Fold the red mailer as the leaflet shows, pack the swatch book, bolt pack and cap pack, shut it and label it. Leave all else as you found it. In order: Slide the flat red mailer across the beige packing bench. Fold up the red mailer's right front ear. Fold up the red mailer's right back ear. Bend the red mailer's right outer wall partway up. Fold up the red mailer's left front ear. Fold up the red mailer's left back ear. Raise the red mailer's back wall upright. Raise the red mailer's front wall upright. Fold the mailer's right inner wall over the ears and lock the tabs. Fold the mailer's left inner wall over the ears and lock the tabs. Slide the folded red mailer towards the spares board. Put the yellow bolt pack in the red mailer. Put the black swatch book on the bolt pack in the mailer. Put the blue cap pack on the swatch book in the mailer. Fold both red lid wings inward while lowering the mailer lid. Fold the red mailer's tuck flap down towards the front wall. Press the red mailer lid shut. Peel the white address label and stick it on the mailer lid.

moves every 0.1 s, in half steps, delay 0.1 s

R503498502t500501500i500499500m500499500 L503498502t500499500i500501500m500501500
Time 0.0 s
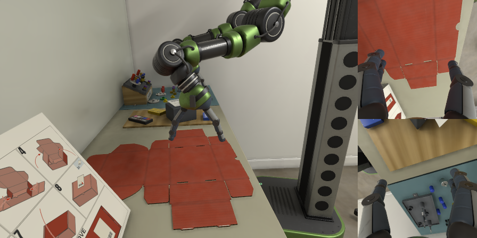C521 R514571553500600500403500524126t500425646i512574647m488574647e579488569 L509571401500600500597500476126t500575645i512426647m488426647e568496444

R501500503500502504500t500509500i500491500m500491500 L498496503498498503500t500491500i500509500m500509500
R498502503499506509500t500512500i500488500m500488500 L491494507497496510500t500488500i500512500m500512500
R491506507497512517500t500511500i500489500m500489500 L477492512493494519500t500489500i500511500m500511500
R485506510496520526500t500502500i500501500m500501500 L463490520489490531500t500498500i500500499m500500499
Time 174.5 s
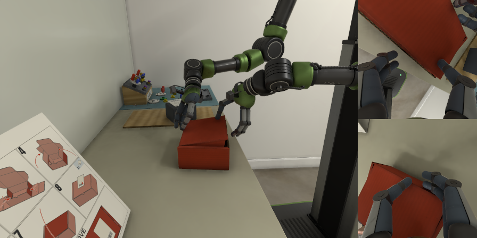C521 R498578440464585461465527590021t500480646i512518647m488518646e594520500 L539577432460591512452468582082t500552646i512452646m488452647e655524396

L506532490t500496500
L503526490
L501516494t500496500
Lt500496500
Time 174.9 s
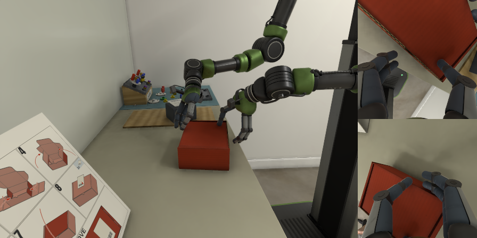C521 R498577440464585461465527590020t500481646i512518647m488518646e594520500 L540582431461591513452468582082t500551645i512452646m488452647e655524396

Lt500495500
Lt500494500
Lt500493500
hold
R502496501t500496500i500504500m500504500 L503500499t500492501i500505500m500504500
R498476499i500505500 L503482499t500485501i500512500m500512500
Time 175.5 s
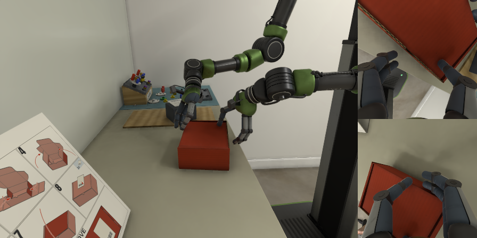C521 R498577440464585461465527590020t500481646i512518647m488518646e594520500 L540582431460591513453467582082t500552645i512452646m488452647e655524397

R494456499t500496500 L503460499t500486501i500512500
R491438499 L502442501t500488500i500512500m500512500
R492436502501500503500 L498434496498502499500t500488500i500512500m500512500
R496450511504494514500 L481438470501516498500t500488500i500512500m500512500
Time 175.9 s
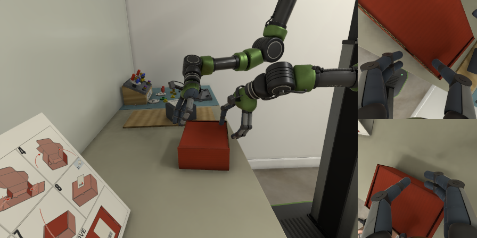C521 R497572439464585461465527590028t500477646i512522647m488522646e594520500 L540577430461591512452468582058t500538646i512464646m488464647e655524396

R499468521510490527500 L463444441505530496500t500488500i500512500m500512500
R501482531514484536500 L450452424508540498500t500487500i500512500m500513500
R501488533516482540500 L451460422511544502500t500496499i500502499m500503499
R500488535516482540500 L456466430513546505500t500487496i500509497m500510497
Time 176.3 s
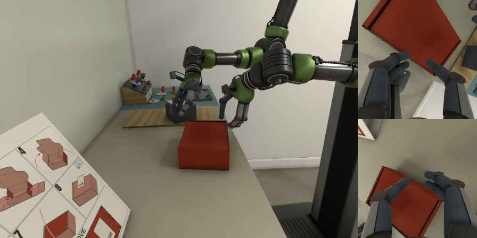C521 R496565443454581463457516589029t500476646i512523647m488522646e598522502 L534567422465591521465466588026t500522646i512479647m488479647e644526400

R503490534516482540500 L462468435514546508500t500497500i500502500m500502500
R502488536518480541500 L466470440514544511500t500489496i500509498m500509497
R502490536519480539500 L469472447514542511500t500501502i500499502m500500502
R501488538520480537500 L474478457514536508500t500497500i500502500m500503500
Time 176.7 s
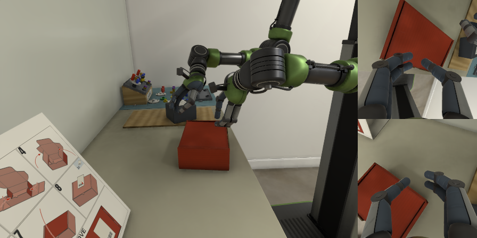C521 R495563449440572465446496584029t500476646i512523647m488522646e604523504 L527562411468587537491458590012t500514643i512485645m488486645e628526397

R501488538520480537500 L480482467512528507500t500490496i500508497m500509497
R500488539522480537500 L489490479t500499500i500502500m500502500
R502488540522478537500 L496494491503508502500t500505502i500498501m500497501
R502486540524478535500
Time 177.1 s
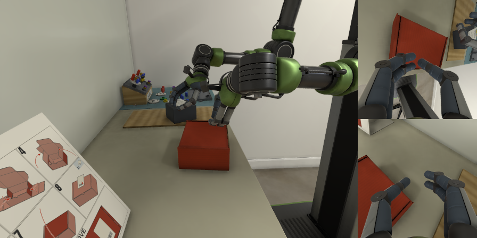C521 R495561455430562465439474575029t500476646i512523647m488522646e609524506 L523559406471583548506452588004t500510643i512488645m488490645e620524393

R503488541524478535500
R502488540525478533500 Lm500498501
R499490541525478533500 Li500499501
R498488543526478531500
